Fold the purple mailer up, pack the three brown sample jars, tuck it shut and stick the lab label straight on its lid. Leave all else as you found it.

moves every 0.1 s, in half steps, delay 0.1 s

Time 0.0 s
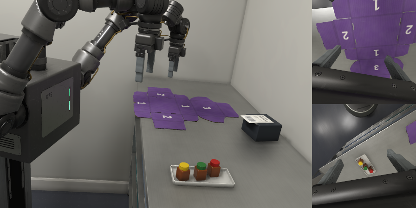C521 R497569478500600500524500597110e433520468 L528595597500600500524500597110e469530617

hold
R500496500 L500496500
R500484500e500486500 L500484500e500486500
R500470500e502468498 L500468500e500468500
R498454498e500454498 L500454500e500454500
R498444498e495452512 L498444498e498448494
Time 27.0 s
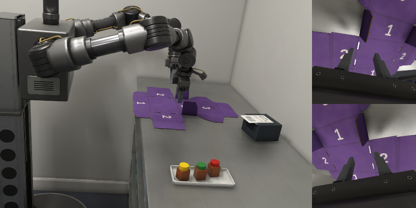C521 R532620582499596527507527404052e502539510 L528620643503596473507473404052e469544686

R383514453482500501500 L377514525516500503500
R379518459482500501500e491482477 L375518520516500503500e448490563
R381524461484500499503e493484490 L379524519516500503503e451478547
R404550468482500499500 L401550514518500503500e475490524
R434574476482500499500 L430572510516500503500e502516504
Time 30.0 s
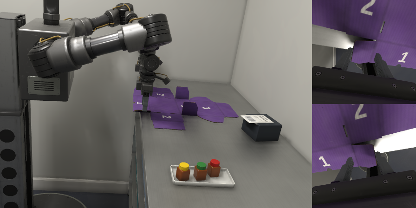C521 R499632574499600509508509401055e502539512 L494632645501600491507491401055e460544698

R501536486520500503500 L499536514480500499500
R500526502514500501500 L500526498488500499500
R499510512508500500500e502508498 L501508486494500498500e498504502
R499484518508500500500 L501484480492500498500
R497466518512500501500 L501466482488500499500
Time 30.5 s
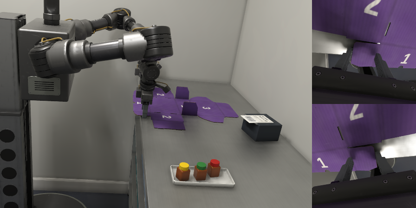C521 R500637573498598521508521402056e503546501 L494637647501598479507479402056e456551706

R498456526516500501500 L501456476484500497500
R496458532518500501500 L502458468482500497500
R497468542518500501500 L504468460482500499500
R497478546518500503500 L505478456482500499500
R497482552518500503500 L505482450482502499500
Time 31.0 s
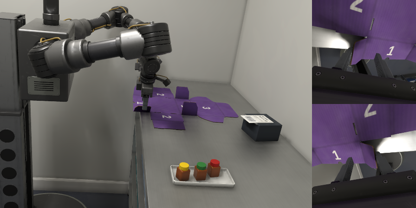C521 R499628579498595532507532406056e502544498 L495628640503595468507468406055e453549708

R495486554518500501490 L503486446484502499490
R495492554516500501500 L503492446484500499500
R493504551516500501487 L503506448484500499485
R495524544516500501500 L505524456484500499500
R498540538516500501500e513546509 L504540462484500499500e510536499
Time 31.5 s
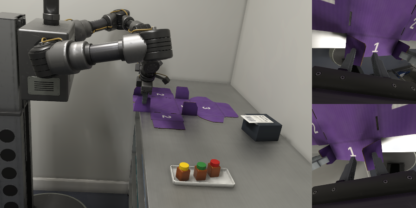C521 R498627592497589545507545411041e504548501 L495627628503589455506455411041e455552707

R500546526 L502546474e510538501
R499540516 L501540484e510530499
R498524506 L502522492e508518498
R500502496498500500500 L500500502502500500500e500494500
R504462470488500499500 L500462530512500501500e490460501
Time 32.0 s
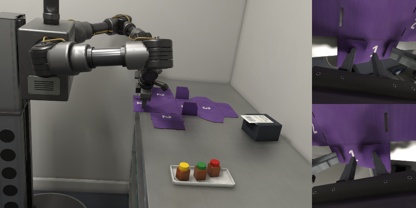C521 R498635596497587550507550413040e506556503 L496635623504587451506450413040e458559706

R512424437476500499508 L502424564524500503508e480420497
R526410408466500496500 L512412595534500502500e476404493
R539432389462500496511 L521432613538500502511e481416485
R555468376466500498500 L534468628532500502500e484448493
R562498372474500500500 L540498636526500502500
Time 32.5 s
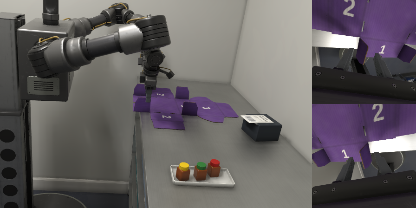C521 R503620578499596529508529405051e501539499 L499620642503596471507471405051e454544705

R562518370480500499500 L541518640520498503500
R557526376482500499504 L536528632520500503504
R544550397480500499500 L527552611522500503500
R532574426478500497500e510524503 L519574579522500503500
R518562461484500499500e513522517 L511562545516500501500
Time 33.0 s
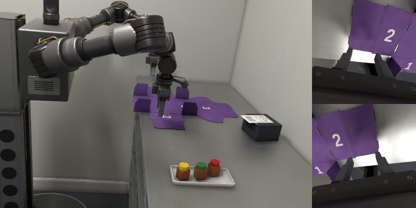C521 R516627550499599512508512401055e497538486 L507627671501599488507488401055e452543706

R509528485492500498500
L500502504
hold
hold
hold
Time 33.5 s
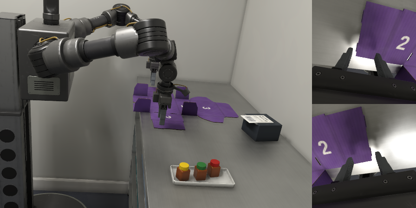C521 R518633546500600507508507401055e499541488 L508633675501600493507493401055e455546705

hold
R502500504 L502502502
hold
hold
R500502500
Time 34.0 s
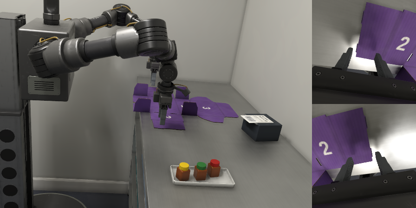C521 R518633547500600507508507401055e499541488 L509633676501600493507493401055e455546705

hold
hold
R500518500 L502518498
R498534500500502500500 L504534498
R498538502 L504538498
